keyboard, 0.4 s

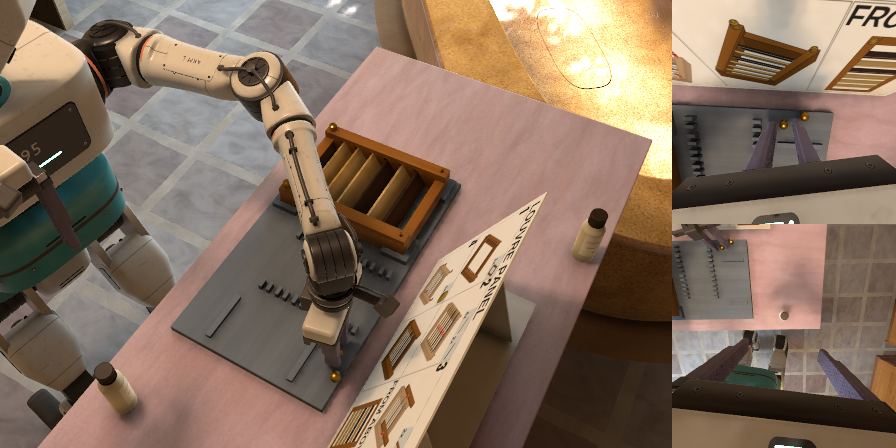R -406 691 462, 0 100 0, -64 0 -77, 128. L -32 990 510, 0 100 0, -32 0 -95, 29. Base. Camera 1023, -3 79 61, 100 3 0

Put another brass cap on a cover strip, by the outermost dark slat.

L> f4 x29
